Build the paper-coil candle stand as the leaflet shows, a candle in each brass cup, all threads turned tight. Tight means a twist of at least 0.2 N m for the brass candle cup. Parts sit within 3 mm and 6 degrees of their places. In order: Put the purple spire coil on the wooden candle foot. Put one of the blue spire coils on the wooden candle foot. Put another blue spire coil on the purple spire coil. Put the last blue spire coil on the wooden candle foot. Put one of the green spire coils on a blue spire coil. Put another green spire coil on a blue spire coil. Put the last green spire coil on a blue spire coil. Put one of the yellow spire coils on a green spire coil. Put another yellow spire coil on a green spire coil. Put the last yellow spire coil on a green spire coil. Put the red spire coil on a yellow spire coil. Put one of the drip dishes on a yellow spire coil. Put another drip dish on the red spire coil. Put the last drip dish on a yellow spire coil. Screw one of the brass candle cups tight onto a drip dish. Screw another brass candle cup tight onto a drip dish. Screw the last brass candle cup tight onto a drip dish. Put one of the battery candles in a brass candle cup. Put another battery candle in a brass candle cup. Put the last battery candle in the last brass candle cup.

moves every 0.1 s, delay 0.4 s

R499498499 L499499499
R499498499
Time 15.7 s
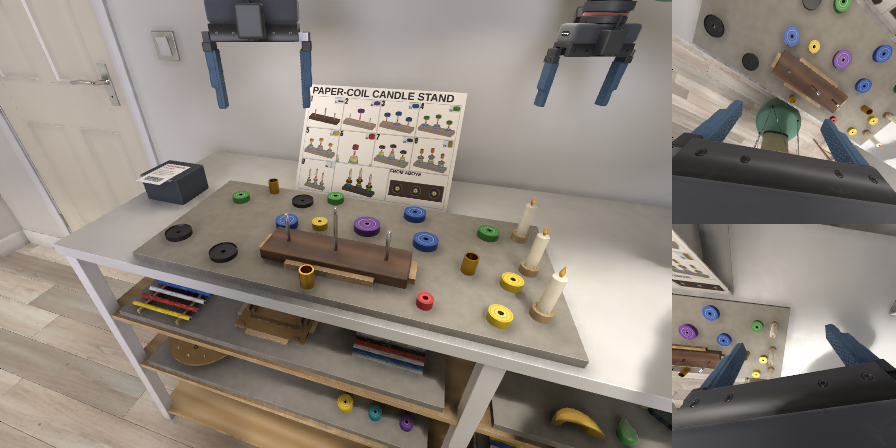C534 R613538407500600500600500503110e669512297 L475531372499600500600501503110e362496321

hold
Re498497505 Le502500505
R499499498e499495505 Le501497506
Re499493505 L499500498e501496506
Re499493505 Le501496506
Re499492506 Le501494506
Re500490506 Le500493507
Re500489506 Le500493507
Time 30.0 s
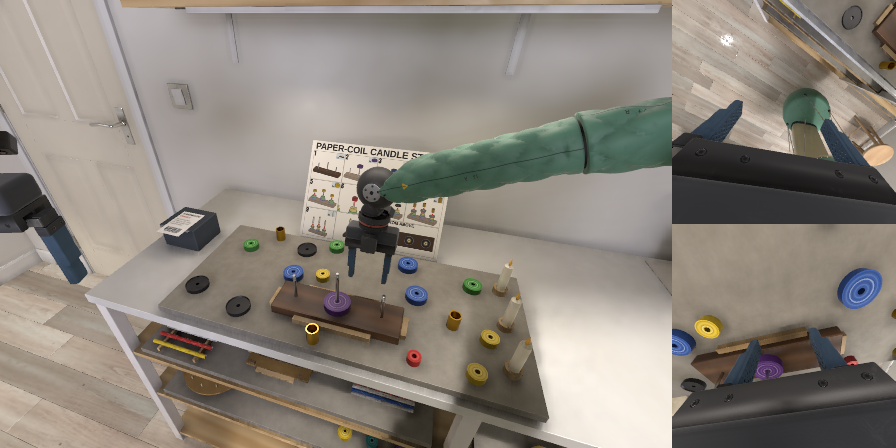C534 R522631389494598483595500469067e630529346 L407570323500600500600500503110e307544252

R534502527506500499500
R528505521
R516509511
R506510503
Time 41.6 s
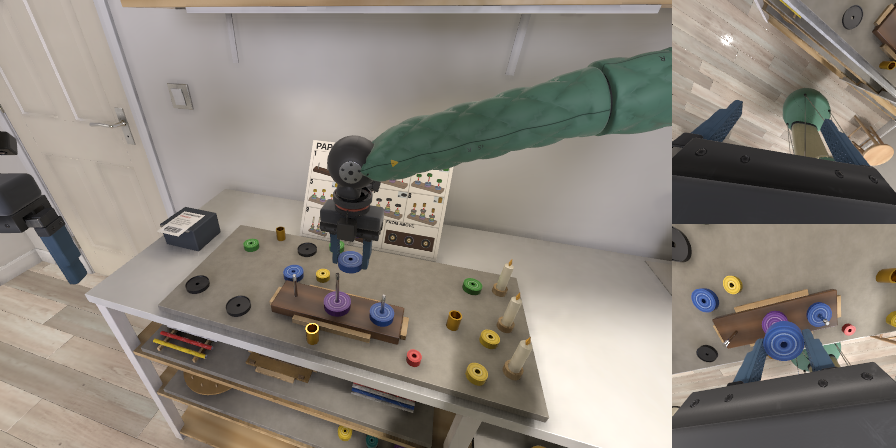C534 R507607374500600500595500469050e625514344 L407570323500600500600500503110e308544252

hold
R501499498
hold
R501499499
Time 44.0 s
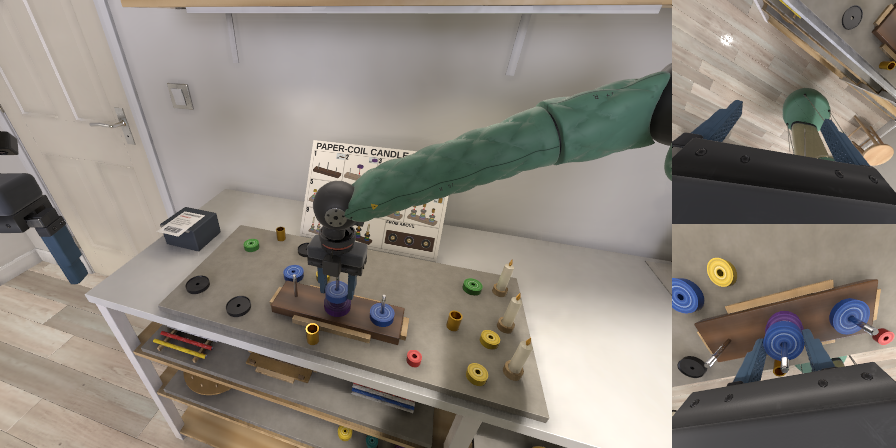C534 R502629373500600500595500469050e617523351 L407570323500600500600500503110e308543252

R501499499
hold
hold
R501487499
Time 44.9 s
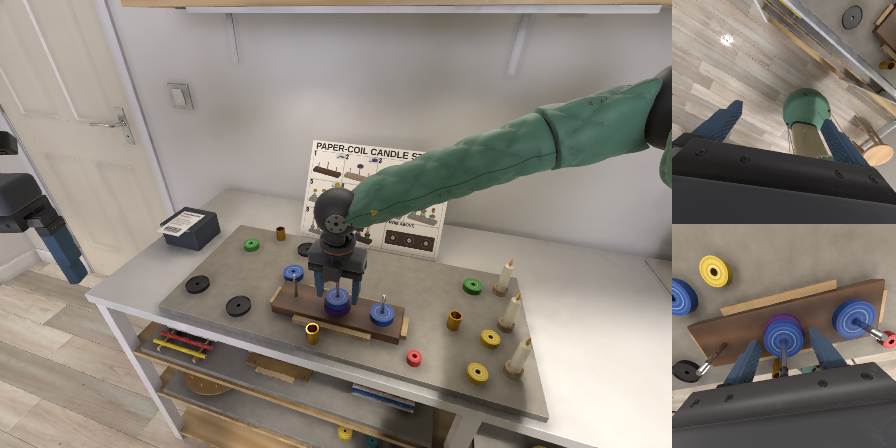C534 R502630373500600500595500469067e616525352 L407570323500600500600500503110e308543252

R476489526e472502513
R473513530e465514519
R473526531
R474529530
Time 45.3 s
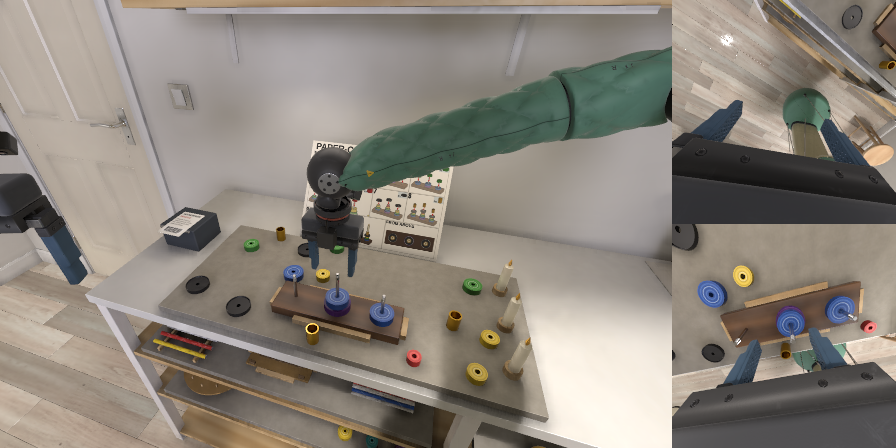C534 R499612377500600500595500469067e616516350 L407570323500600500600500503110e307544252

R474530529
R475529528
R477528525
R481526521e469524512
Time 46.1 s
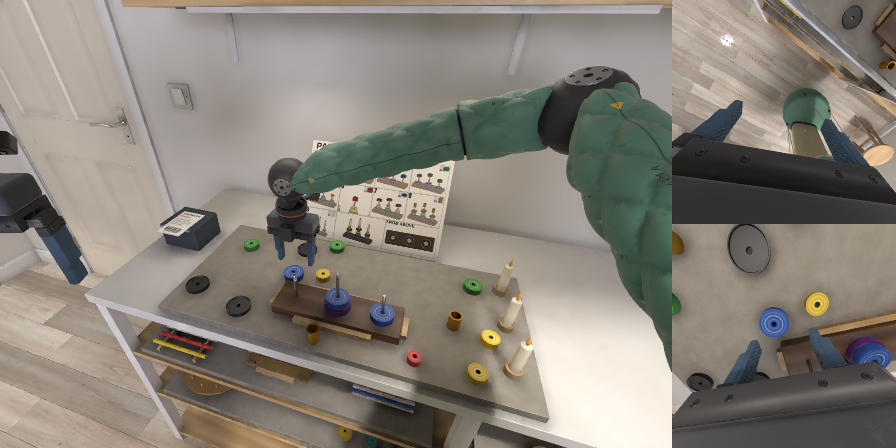C534 R476630402500600499595499469067e590530362 L407570323500600500600500503110e308543252

R502499499
hold
R501500499
R501508499
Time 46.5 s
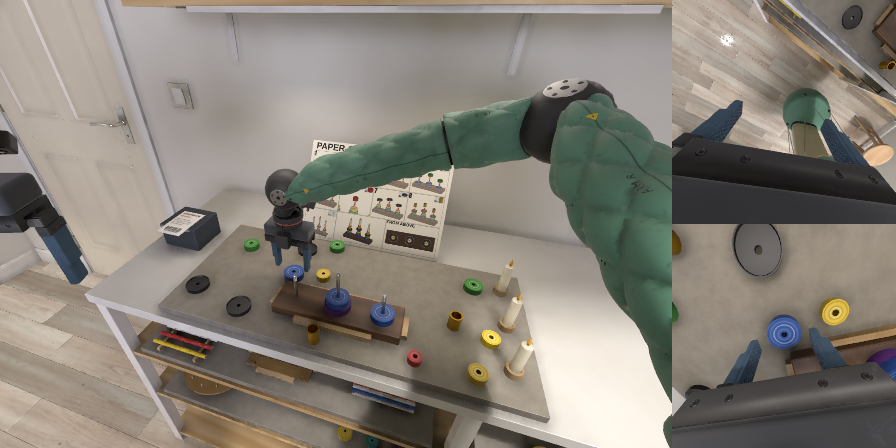C534 R475636404500600500595500469067e586534364 L408570322500600500600500503110e308543252

R501515500
R501515499
R501510499
R501505499
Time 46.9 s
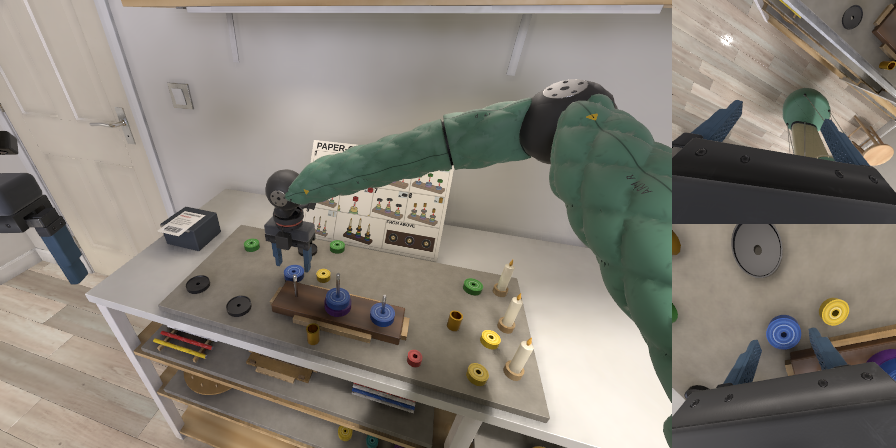C534 R475637404500600500595500469067e586534364 L407570323500600500600500503110e308543252

hold
hold
R501498499501500500460
R501498499500500500460
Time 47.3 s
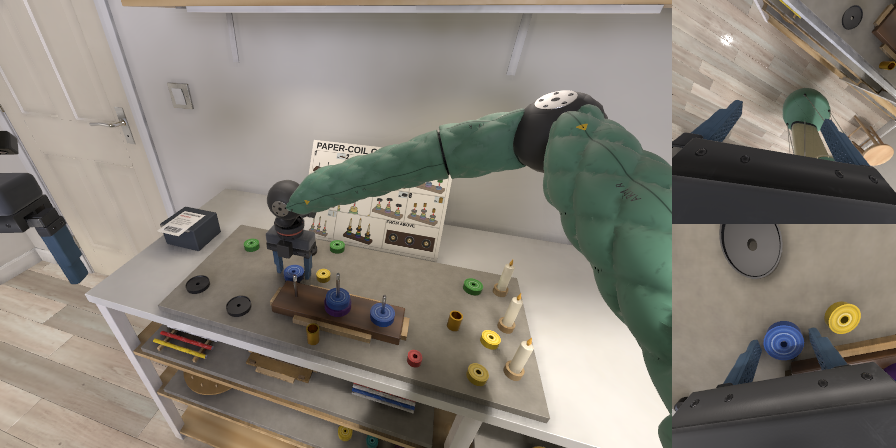C534 R475643404500600500595500469067e585538365 L408570323500600500600500503110e308543252

R501498499500500500460
hold
R501499499500500500490
R501499499500500500490
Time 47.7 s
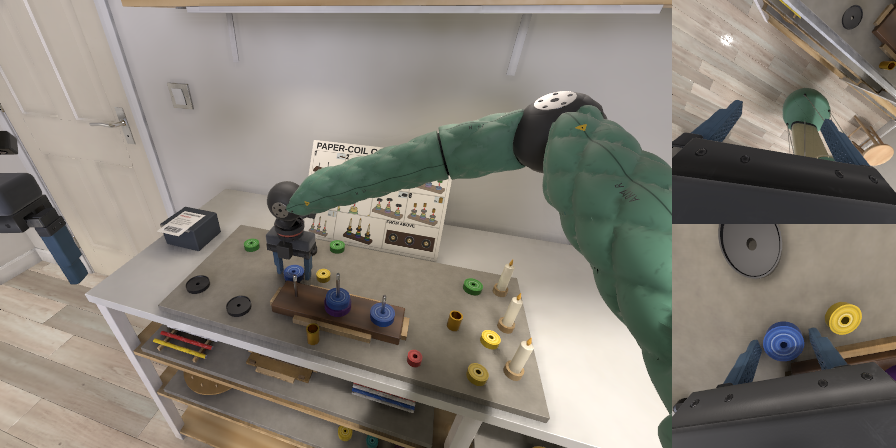C534 R475643404500600500595500469067e585538365 L408570323500600500600500503110e308543252

R501498499500500501490
hold
R501499499500500500500
hold
hold
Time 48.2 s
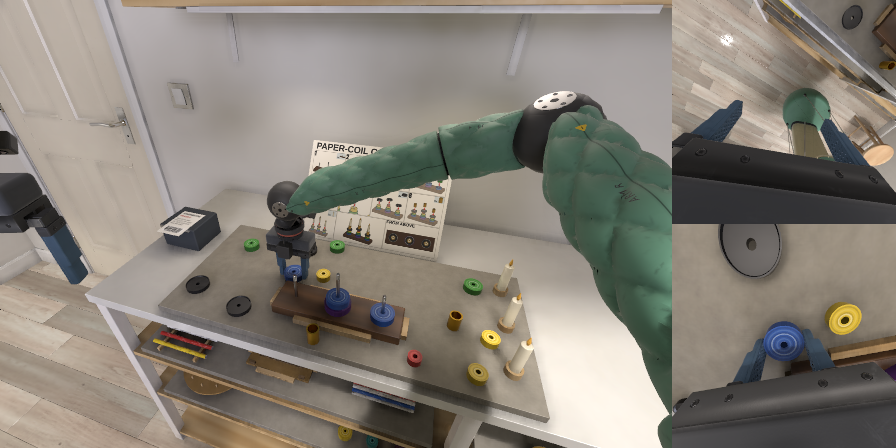C534 R475643404500600500595500469050e585538365 L408570323500600500600500503110e308543252

hold
hold
R501488499
R501477498
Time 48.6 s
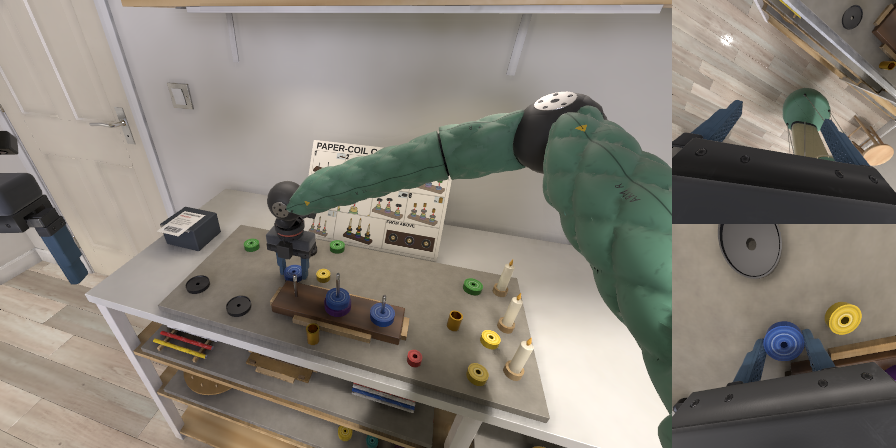C534 R475643404500600500595500469050e585538365 L407570323500600500600500503110e308543252

R502465494e500483497
R503458488
R504456480
R505462473
R507469467
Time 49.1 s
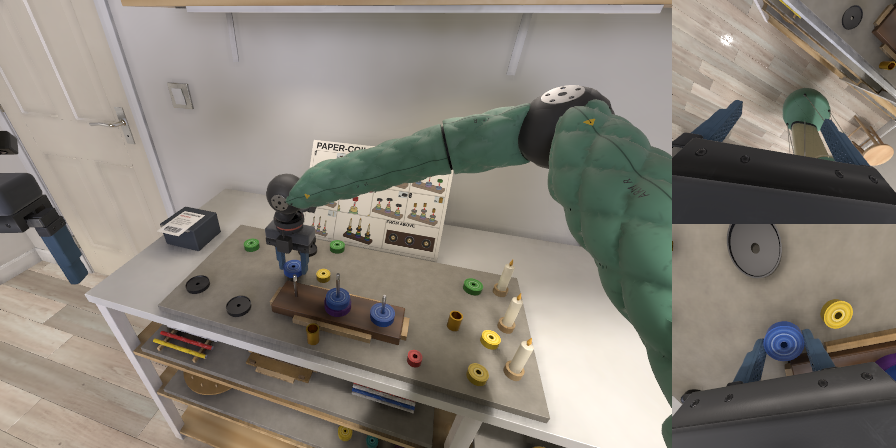C534 R475637403500600500595500469050e586536364 L408570322500600500600500503110e308543252

R508477463e509484493
R507488465e505488495
R506499471
R504507483
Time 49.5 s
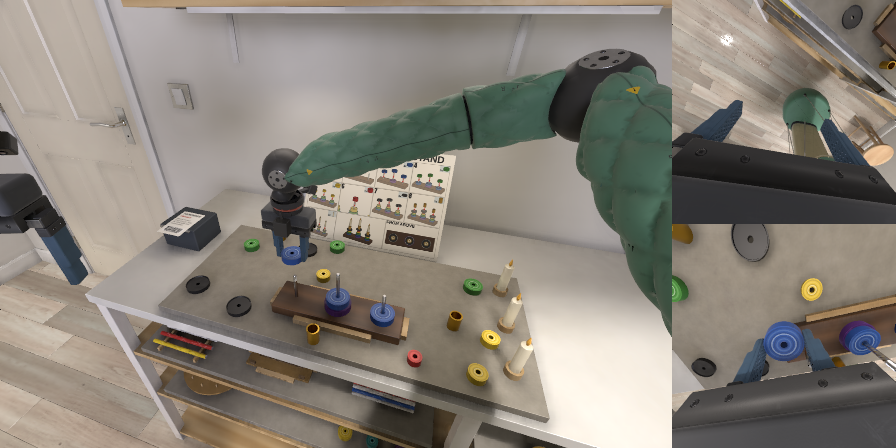C534 R477620394500600500595500469050e591525361 L408570323500600500600500503110e308543252

R502510495
R501507499
hold
hold
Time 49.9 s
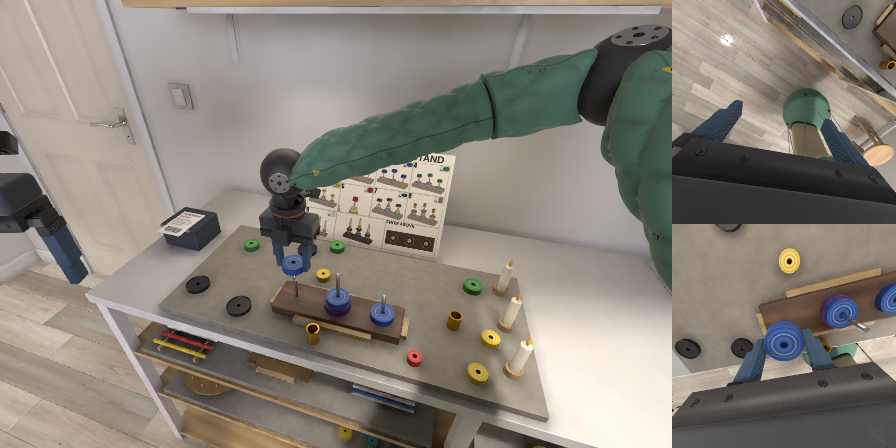C534 R479617381500600500595500469050e596518358 L407570323500600500600500503110e308543252

hold
hold
R501500500
R501502500
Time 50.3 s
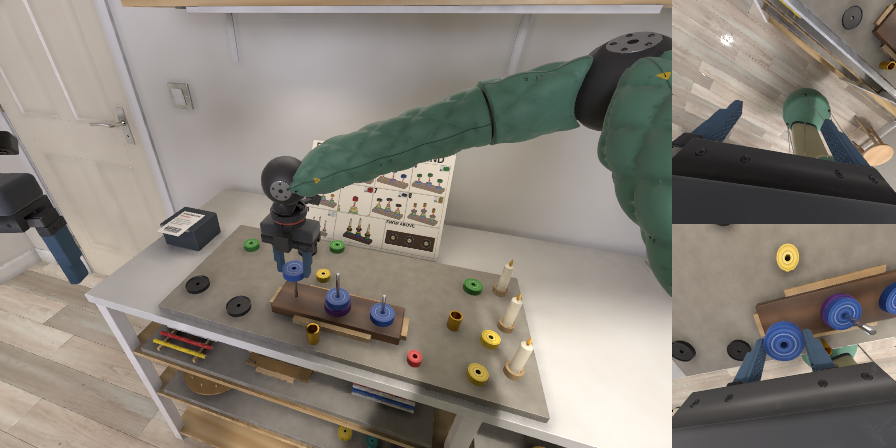C534 R479619380500600500595500469050e596520358 L407570323500600500600500503110e308543252

R501502500
R501502499
R501502498
R501502499
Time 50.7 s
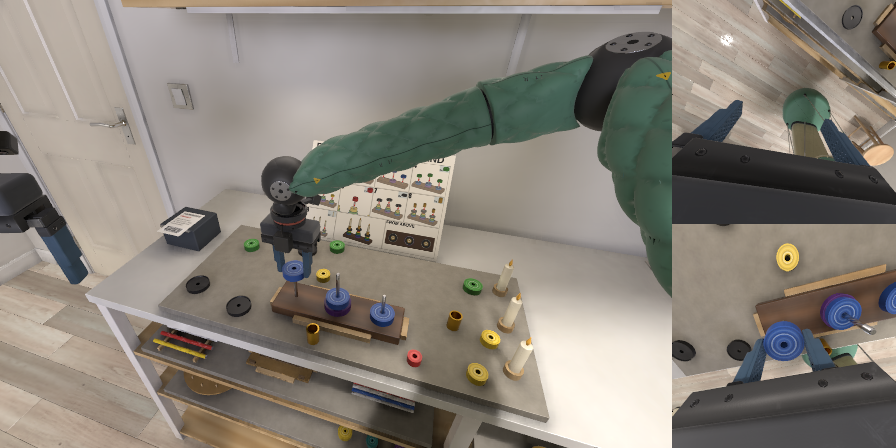C534 R479620381500600500595500469050e596520358 L407570323500600500600500503110e308543252

hold
R501499499
hold
hold
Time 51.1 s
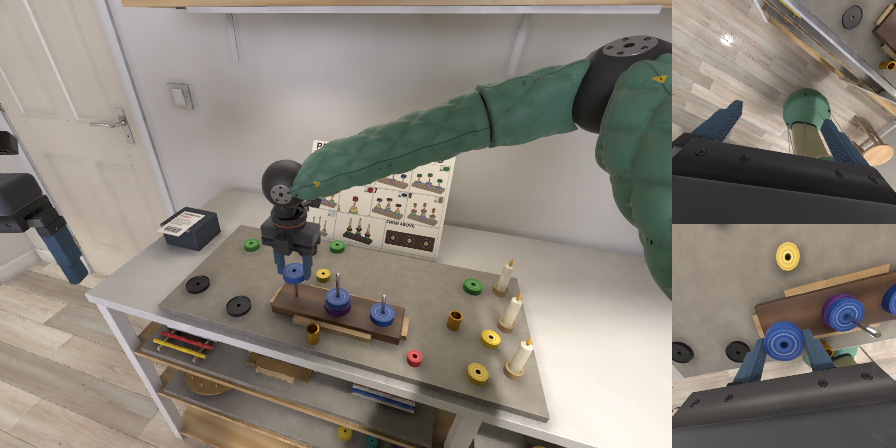C534 R479621381500600500595500469050e595521359 L407570323500600500600500503110e308543252

R501507499
R501516499
R501522499
R501523499e491515506
R501520499
R501515499
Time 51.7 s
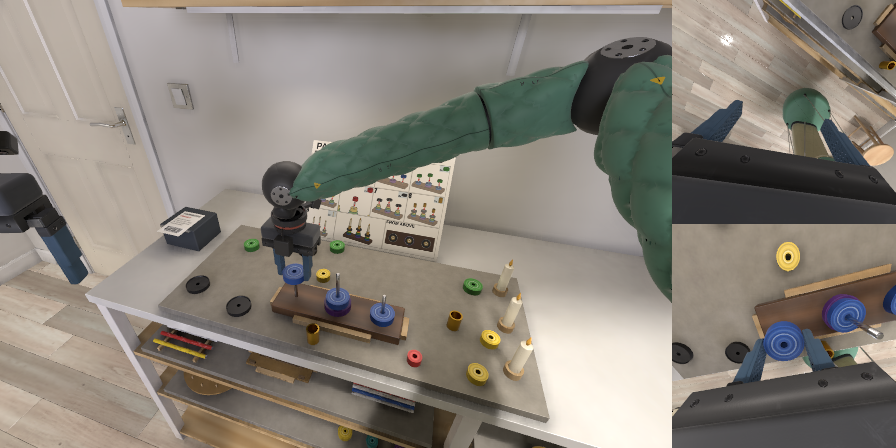C534 R479623381500600500595500469050e595522359 L407570323500600500600500503110e308543252

R501511499
R501507499500500500516
R501503499
hold
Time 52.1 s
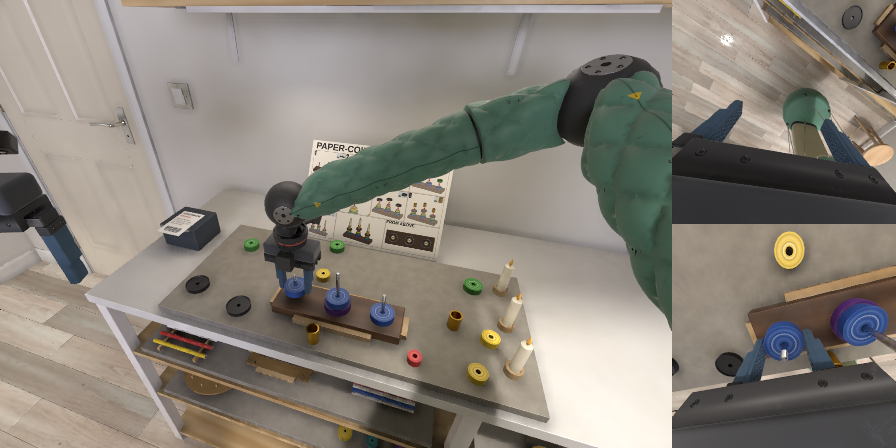C534 R479633381500600500595500469050e593527361 L407570323500600500600500503110e308543252

hold
hold
hold
R500486500
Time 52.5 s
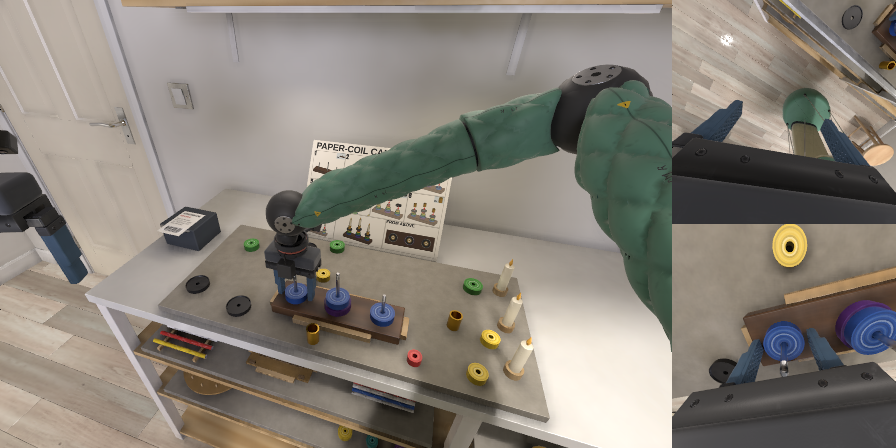C534 R479637381500600500595500469066e593529362 L407570323500600500600500503110e308543252

R498476503
R489477516
R479486530500500500492e473505507
R472495538e465509509
R470500541
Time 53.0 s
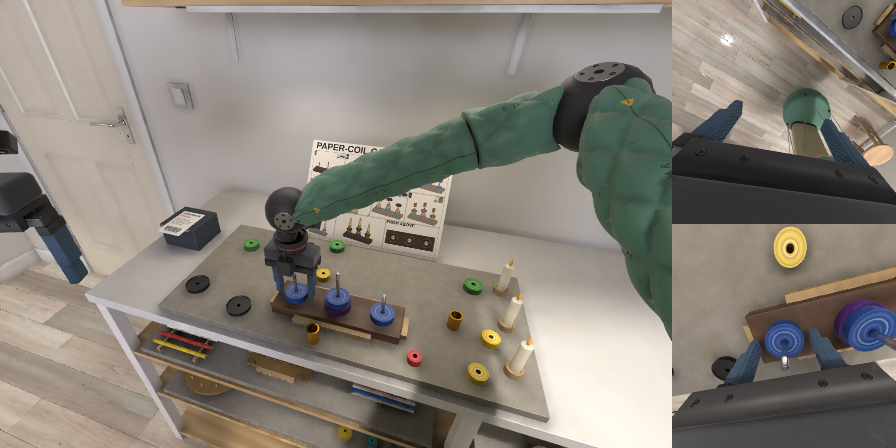C534 R479635381500600500595500469066e593528361 L407570323500600500600500503110e308543252

R470501542
R470501542
R470501542
R470501542
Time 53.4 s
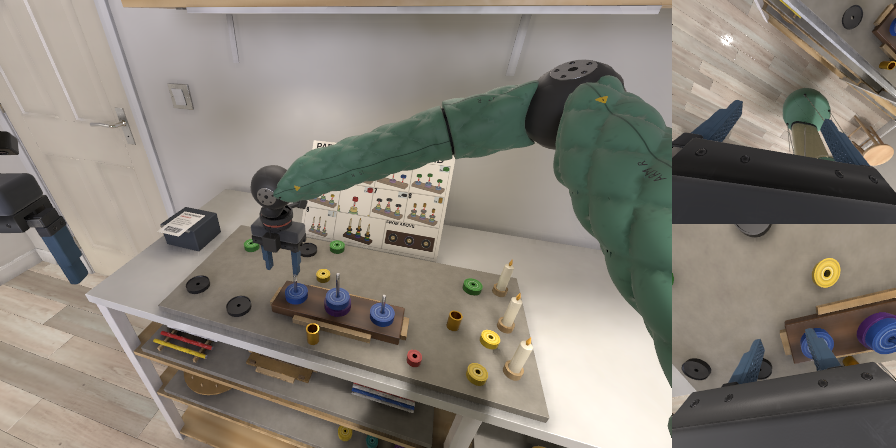C534 R469629395500600499595499469058e585528363 L407570323500600500600500503110e308543252

R469502543e450522503
R470502542
R472503538
R478505532
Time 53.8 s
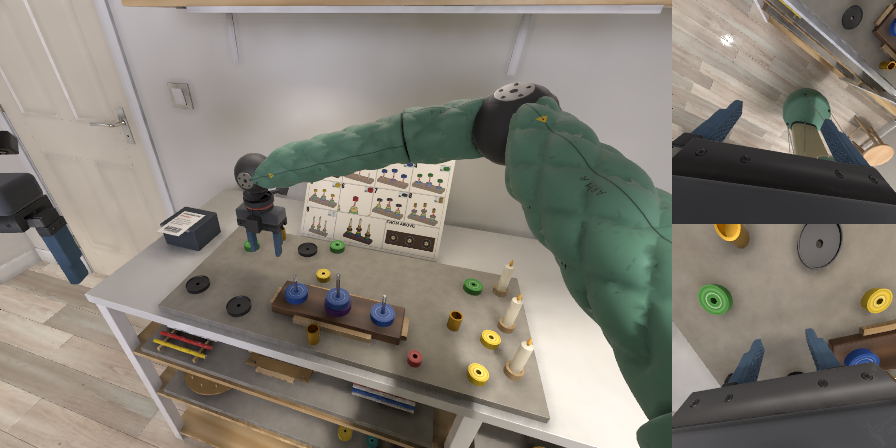C534 R455630414500600499595499469058e569535366 L408570323500600500600500503110e308543252

R488509518
R497511506
R502507500
R502501499
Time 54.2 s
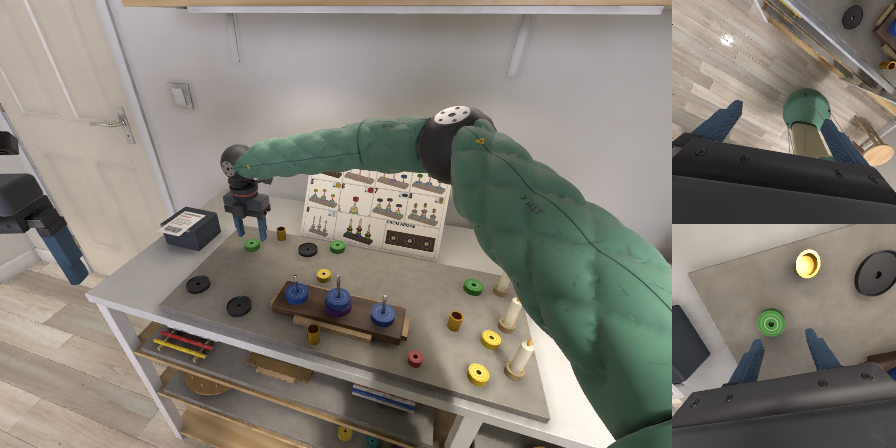C534 R443632431501600499595499469058e550543367 L408570322500600500600500503110e309543252

R501499499
hold
hold
hold
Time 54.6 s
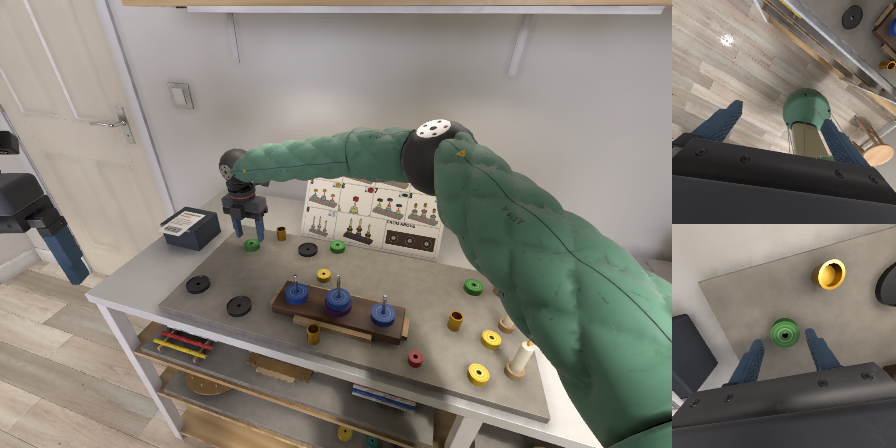C534 R441636435500600499595500469058e544548367 L408570322500600500600500503110e309543252

R502507498
R503515497
R502515498
R502511499
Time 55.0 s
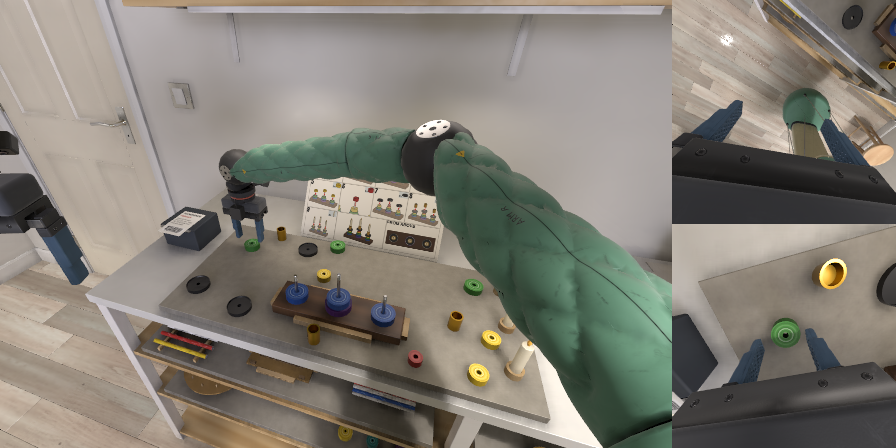C534 R441636435500600500595500469058e544548367 L408570322500600500600500503110e309543252

R501505499
hold
R501497499501500500460
R501498499501500500460
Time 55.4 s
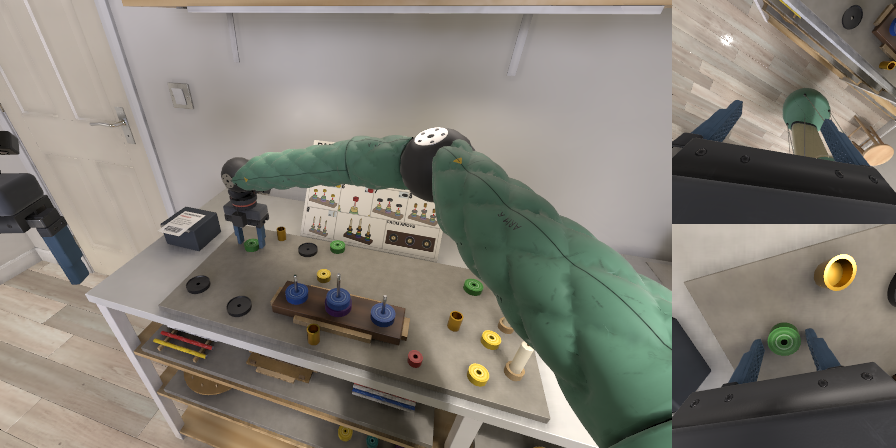C534 R441641435500600500595500469058e544551367 L408570322500600500600500503110e309543252

R501498499500500501460
hold
R502498499500500500500
hold
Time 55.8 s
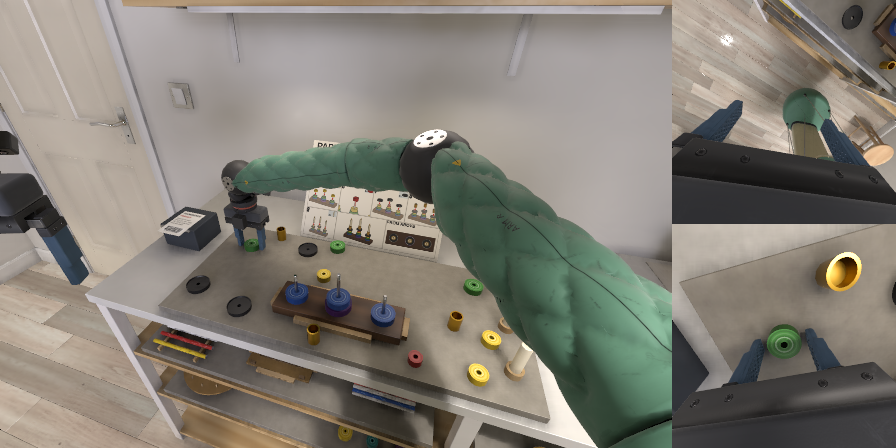C534 R441643435500600500595500469058e544552367 L408570322500600500600500503110e309543252

hold
R501498499500500500490
R501498499500500500490
R501499499500500500490
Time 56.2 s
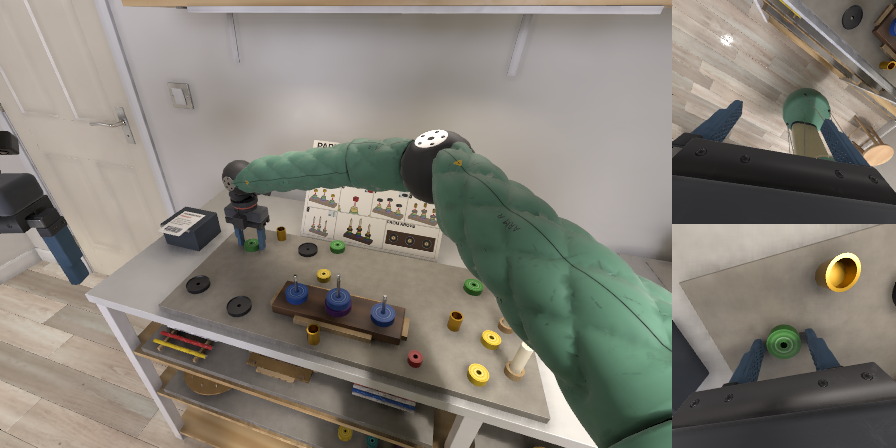C534 R441643434500600500595500469046e544552367 L408570322500600500600500503110e309543252

hold
R501498499
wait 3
R504489494
R509479487
R518475475e521481501
R526479464e532478500
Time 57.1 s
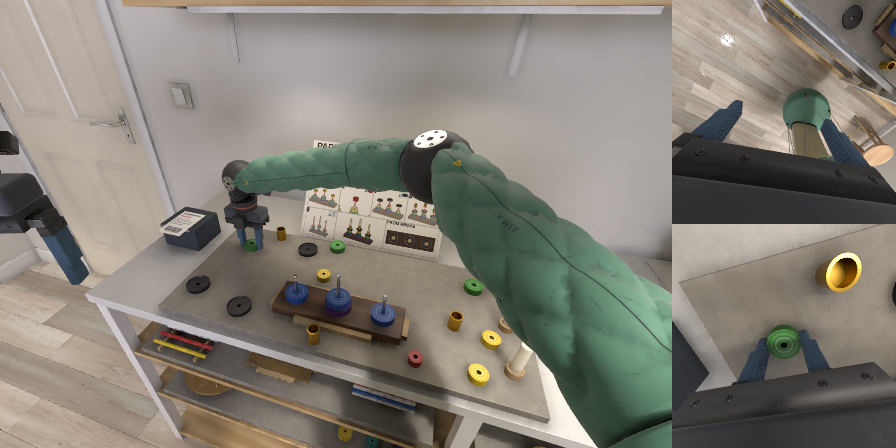C534 R441643435500600500595500469042e544552367 L408570322500600500600500503110e309543252

R530479460
R531479458
R529479459
R529480459
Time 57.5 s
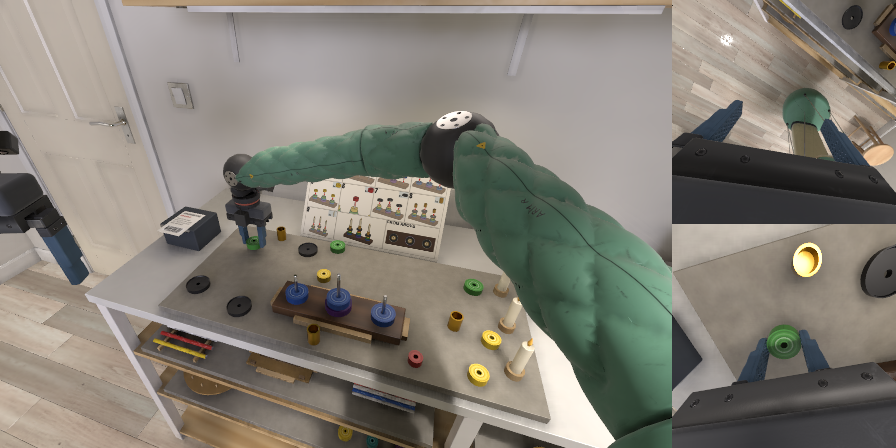C534 R446636427500600501595500469042e551545367 L408570322500600500600500503110e309543252

R529480459e531480493
R530480459
R530479458
R529480459
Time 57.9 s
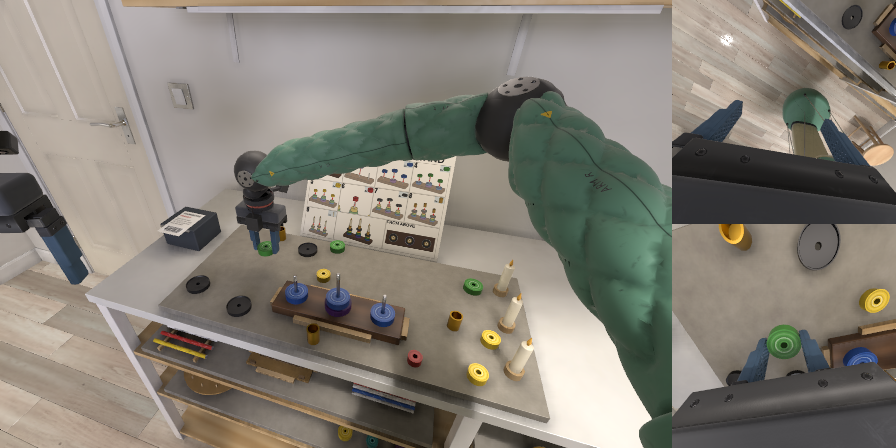C534 R457628411500600501595500469042e570533366 L408570322500600500600500503110e308543252

R528484462
R523492468
R514502480e508500498
R505510493
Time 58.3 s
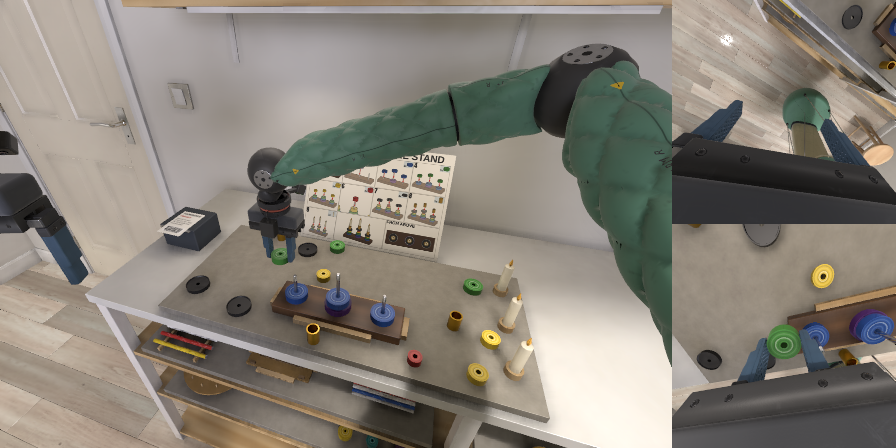C534 R471619391500600501595500469042e586523362 L408570323500600500600500503110e308543252

R500508498
hold
R501499499
hold
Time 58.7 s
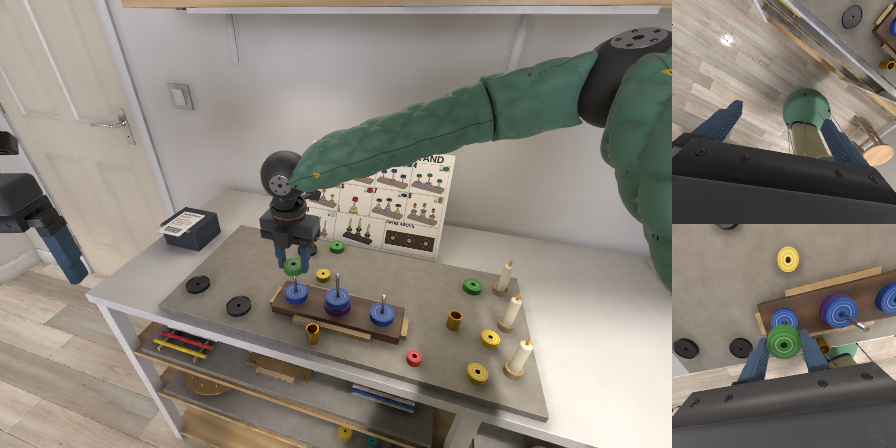C534 R479618381500600500595500469042e596519358 L407570323500600500600500503110e308543252

hold
R501500499
R501502499
R501502499
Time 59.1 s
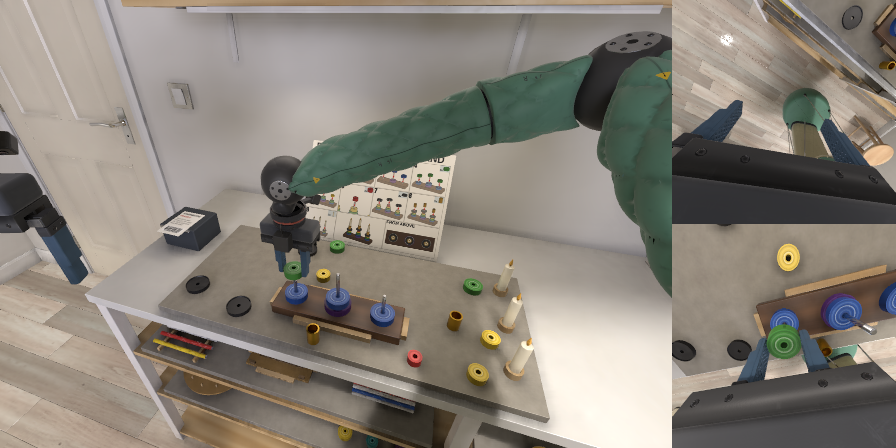C534 R479619381500600500595500469042e596520358 L407570323500600500600500503110e308543252

R501501499
R501502499
R501502499
hold
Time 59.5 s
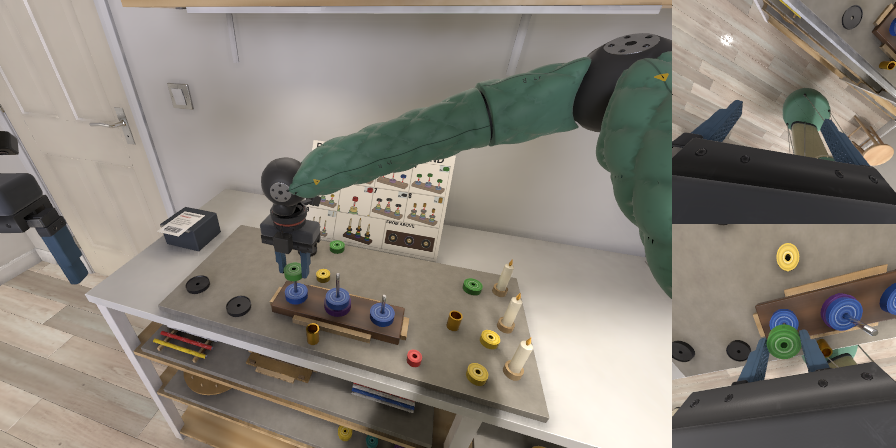C534 R479620381500600500595500469042e595520359 L407570323500600500600500503110e308543252

hold
R501499499
hold
R501500499
